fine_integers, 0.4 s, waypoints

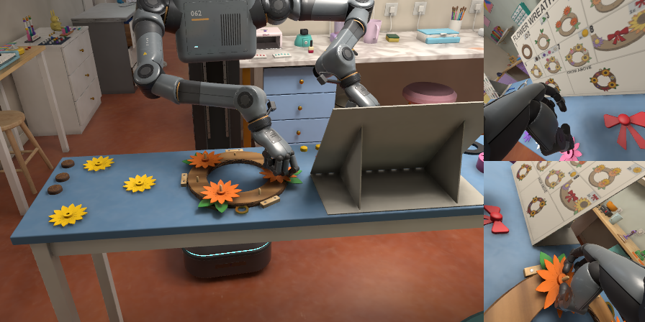R 634 102 28, -2 -4 -100, 82 57 -4, 9, tips 18 29 106, 26 64 107, 6 43 72, -13 41 64. L 524 378 87, 0 0 -100, -82 -58 0, 12, tips 17 -26 107, 26 -66 109, 6 -43 75, -13 -41 67. Base. Camera 1541 -133 603, -86 13 -49, 16 99 -2
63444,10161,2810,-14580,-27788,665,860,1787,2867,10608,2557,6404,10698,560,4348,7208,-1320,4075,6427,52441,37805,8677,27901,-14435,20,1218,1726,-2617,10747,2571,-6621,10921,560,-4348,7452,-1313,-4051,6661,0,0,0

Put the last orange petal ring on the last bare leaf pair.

63459,10174,3591,-14581,-27793,651,1490,1687,2367,10808,2580,6773,10868,560,4346,7471,-1317,4071,6641,52433,37796,8686,27903,-14436,20,1228,1709,-2640,10678,2575,-6635,10928,560,-4368,7373,-1315,-4050,6670,0,1,2
